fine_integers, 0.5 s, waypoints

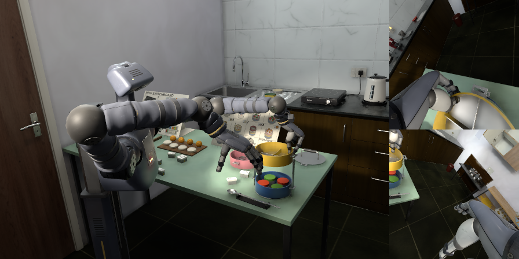R 463 -271 323, 0 0 -100, 100 0 0, 96, tips 15 -12 123, 21 106 124, 4 106 125, -13 107 122, -28 104 102. L 705 155 186, -19 -5 -98, -95 -26 20, 0, tips 15 -40 124, 23 -51 125, 7 -52 124, -10 -43 56, -22 -42 51. Base. Camera 440 -1147 764, -11 94 -33, 99 9 -7
46290,-27057,32306,-22206,-22212,6,9600,1495,-1204,12306,2111,10566,12424,395,10633,12532,-1254,10669,12162,-2815,10436,10223,70519,15498,18620,23670,-18047,-1781,0,1490,-3950,12367,2345,-5071,12523,661,-5196,12449,-1013,-4330,5568,-2192,-4160,5106,0,0,0

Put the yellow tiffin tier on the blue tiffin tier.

46242,-27025,32341,-22213,-22220,0,9600,1492,-1200,12307,2112,10562,12425,393,10631,12533,-1256,10666,12164,-2816,10434,10224,70480,15526,15733,23648,-18022,-1801,0,2197,-8223,9582,1714,-2743,11146,403,-3293,11250,-1044,-4274,5579,-2122,-4071,5190,7,0,0
